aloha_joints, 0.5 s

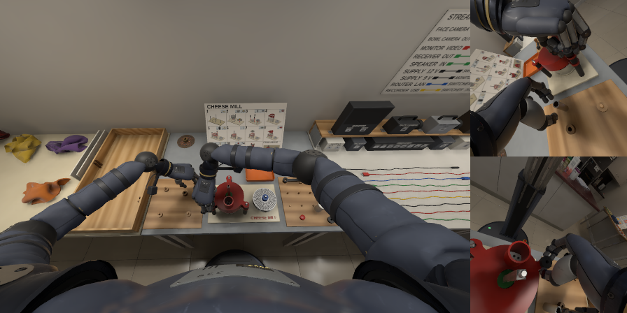R joints 59 0 -92 70 99 -81 -98, 349 98 989, 0 1 -100, -96 26 0, 23, tips 15 28 124, 24 66 125, 6 65 125, -10 40 64, -21 39 58. L joints 24 49 -48 95 82 -56 -57, 442 203 962, 0 0 -100, -18 98 0, 29, tips 15 -24 124, 24 -69 125, 7 -69 125, -10 -40 66, -21 -39 60. Torso joints 924. Base. Head 0 54. Camera 123 2 1625, 58 0 -81, 0 -100 0
[0.427, 0.854, -0.829, 1.665, 1.433, -0.983, -0.999, 0.31, 0.015, -0.024, 0.124, 0.024, -0.069, 0.125, 0.007, -0.069, 0.125, -0.010, -0.040, 0.066, -0.021, -0.039, 0.060, 1.033, -0.005, -1.602, 1.227, 1.720, -1.415, -1.706, 0.24, 0.015, 0.028, 0.124, 0.024, 0.066, 0.125, 0.006, 0.065, 0.125, -0.010, 0.040, 0.064, -0.021, 0.039, 0.058, 0.924, 0.000, 0.000, 0.000, 0.000, 0.948]

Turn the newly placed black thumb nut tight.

[0.427, 0.855, -0.829, 1.665, 1.434, -0.983, -1.000, 0.31, 0.015, -0.024, 0.124, 0.024, -0.069, 0.125, 0.007, -0.069, 0.125, -0.010, -0.040, 0.067, -0.021, -0.039, 0.059, 0.875, 0.278, -1.497, 1.646, 1.285, -0.955, -0.681, 0.07, 0.017, 0.043, 0.120, 0.023, 0.060, 0.123, 0.006, 0.059, 0.122, -0.010, 0.041, 0.059, -0.020, 0.039, 0.054, 0.924, 0.000, 0.000, 0.000, -0.001, 0.948]
